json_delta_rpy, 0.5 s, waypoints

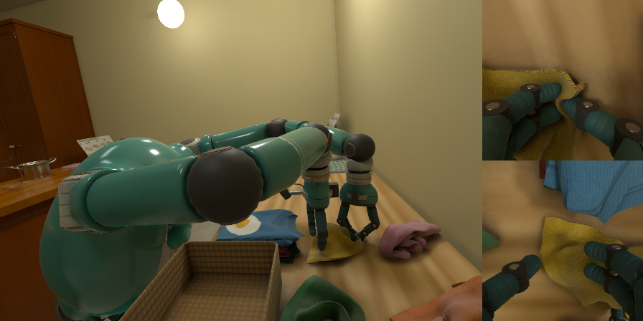R 517 -36 844, -1 9 -100, -10 99 9, 40, tips 0 -29 145, 12 28 147, -12 28 147. L 617 63 797, -5 1 -100, 93 -37 -5, 0, tips 0 8 145, 12 -9 145, -12 -8 145. Base. Camera 506 -626 1156, -25 95 -18, 96 23 -12

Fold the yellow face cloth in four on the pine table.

{"right": {"position": {"x": -1.2, "y": 10.1, "z": -12.8}, "rotation": {"roll": -3.9, "pitch": -0.7, "yaw": 0.1}, "grip": 0.32, "thumb": {"thumb_x": 0.0, "thumb_y": -0.4, "thumb_z": 0.1}, "index": {"index_x": 0.0, "index_y": 0.3, "index_z": 0.3}, "middle": {"middle_x": 0.0, "middle_y": 0.4, "middle_z": 0.1}}, "left": {"position": {"x": 0.5, "y": 0.8, "z": -3.0}, "rotation": {"roll": 0.1, "pitch": 0.0, "yaw": 0.0}, "thumb": {"thumb_x": 0.0, "thumb_y": -28.8, "thumb_z": -18.3}, "index": {"index_x": 0.0, "index_y": 22.6, "index_z": -11.5}, "middle": {"middle_x": 0.0, "middle_y": 19.2, "middle_z": -9.8}}, "base": {"forward": -0.2, "left": 0.0, "turn_left": 0.0}}
